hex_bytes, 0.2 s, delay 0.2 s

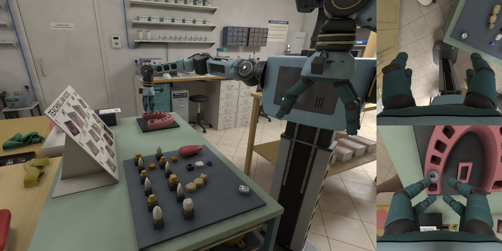R -238 338 1110, -7 100 -2, 36 1 -93, 29, tips 18 -23 131, 19 22 131, -19 15 129, -19 -14 128. L 275 138 393, 0 100 0, -69 0 72, 112, tips 19 66 131, 19 -66 131, -19 -66 131, -19 66 131. Base. Camera 418, 0 37 93, 100 0 0

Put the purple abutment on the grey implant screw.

81EAC18027B780748BBC08008008008008008008008168018007F4801800800800800800800000800800800800800800800800800800800800800800800
